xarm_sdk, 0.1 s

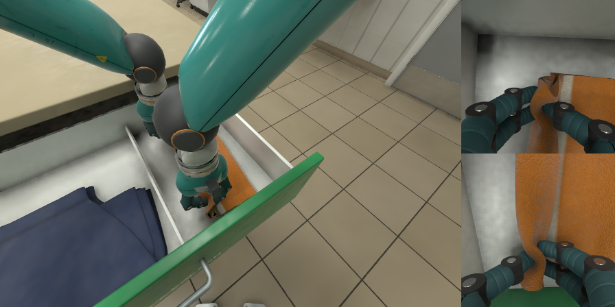R 328 46 50, 0 0 -100, 57 -82 0, 1, tips 0 -12 144, 12 7 145, -12 7 146. L 531 180 53, 25 16 -95, 56 -83 0, 1, tips 0 12 145, 12 -6 147, -12 -7 146. Base. Head 0 54. Camera 180 -1 423, 59 0 -81, 0 -100 0
right.set_servo_cartesian([328.3, 45.8, 50.1, 179.9, -0.1, 34.6])
right.set_gripper_position(9)
right.move_thumb(0.0, -11.6, 144.4)
right.move_index(11.5, 6.7, 144.9)
right.move_middle(-11.5, 6.8, 146.1)
left.set_servo_cartesian([531.2, 180.0, 52.6, 179.7, -17.5, 33.9])
left.set_gripper_position(7)
left.move_thumb(0.0, 11.8, 145.4)
left.move_index(11.5, -6.0, 147.0)
left.move_middle(-11.5, -6.8, 146.5)
base.move(0.0, 0.0, 0.0)
head.move(0.0, 54.3)

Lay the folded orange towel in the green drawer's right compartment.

right.set_servo_cartesian([325.1, 52.8, 39.2, 179.8, -0.2, 34.5])
right.set_gripper_position(0)
right.move_thumb(0.0, 9.9, 132.4)
right.move_index(11.5, -7.7, 137.9)
right.move_middle(-11.5, -10.0, 137.5)
left.set_servo_cartesian([528.8, 190.9, 38.2, 179.8, -14.2, 33.9])
left.set_gripper_position(0)
left.move_thumb(0.0, -12.8, 131.5)
left.move_index(11.5, 14.5, 136.5)
left.move_middle(-11.5, 11.8, 136.6)
base.move(0.1, 0.2, 0.0)
head.move(0.0, 54.1)
